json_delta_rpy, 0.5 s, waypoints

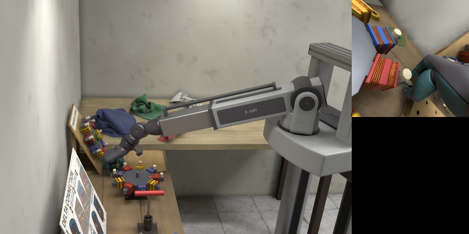R 681 -368 9, -1 -11 -99, 99 -15 0, 7, tips 15 29 122, 15 66 123, 6 36 86, -9 31 78, -18 32 70. Base. Camera 1131 1182 986, -39 -83 -40, -91 40 7

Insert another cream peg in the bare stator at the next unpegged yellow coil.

{"arm": {"position": {"x": 0.1, "y": -1.9, "z": -0.5}, "rotation": {"roll": 0.2, "pitch": 0.2, "yaw": 0.0}, "grip": 0.00, "thumb": {"thumb_x": 0.0, "thumb_y": 7.5, "thumb_z": 0.1}, "index": {"index_x": 0.8, "index_y": -2.3, "index_z": 0.3}, "middle": {"middle_x": 0.0, "middle_y": 0.3, "middle_z": 0.6}, "ring": {"ring_x": -0.1, "ring_y": -0.1, "ring_z": -0.4}, "little": {"little_x": -0.2, "little_y": 0.4, "little_z": 1.1}}, "base": {"forward": 0.0, "left": 0.1, "turn_left": 0.0}}
